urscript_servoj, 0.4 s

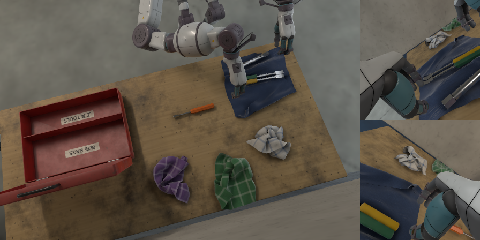R joints 96 28 -47 101 33 -99 50, 848 -95 880, -1 -1 -100, 100 -9 -1, 57, tips 21 19 153, 30 96 155, 6 97 154. L joints 70 36 -24 129 25 -92 37, 730 179 875, 26 -3 -96, -96 7 -27, 35, tips 21 -31 153, 30 -85 154, 6 -86 154. Torso joints 283. Base. Camera 1279 -448 2020, -29 5 -96, 30 95 -4
servoj([1.6806, 0.4809, -0.8180, 1.7555, 0.5841, -1.7347, 0.8710]) # right
rq_move(134) # right
set_thumb([0.021, 0.019, 0.153]) # right
set_index([0.030, 0.096, 0.155]) # right
set_middle([0.006, 0.097, 0.154]) # right
servoj([1.2154, 0.6316, -0.4200, 2.2455, 0.4446, -1.5992, 0.6415]) # left
rq_move(181) # left
set_thumb([0.021, -0.031, 0.153]) # left
set_index([0.030, -0.085, 0.154]) # left
set_middle([0.006, -0.086, 0.154]) # left
set_torso([0.283])
set_base([0.000, 0.000, 0.0000])

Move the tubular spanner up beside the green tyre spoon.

servoj([1.6538, 0.5868, -0.7497, 1.7304, 0.6501, -1.6523, 0.7453]) # right
rq_move(133) # right
servoj([1.3136, 0.5342, -0.4926, 2.2048, 0.4013, -1.8120, 0.7270]) # left
rq_move(178) # left
set_thumb([0.021, -0.030, 0.153]) # left
set_index([0.030, -0.086, 0.154]) # left
set_middle([0.005, -0.086, 0.154]) # left
